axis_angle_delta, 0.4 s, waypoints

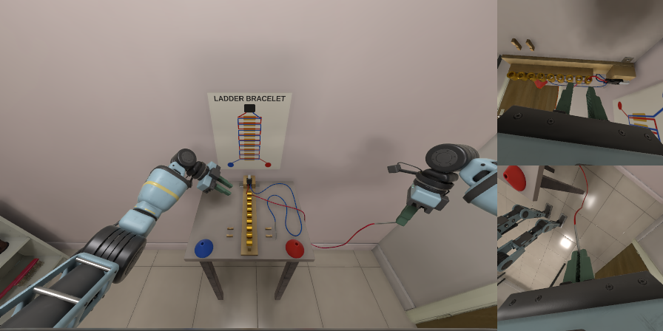R 413 -460 174, -22 16 -96, 67 -69 -27, 3. L 595 83 109, 0 -70 -71, 99 -12 12, 25. Base. Head 0 40. Camera 138 0 620, 77 0 -64, 0 -100 0

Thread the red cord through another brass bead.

right position: 1.4 12.0 -1.8; rotation: 0.44 0.22 -0.87 13.3; gripper: 0.0
left position: 0.0 -0.1 0.1; rotation: 0.02 -0.70 -0.72 0.7
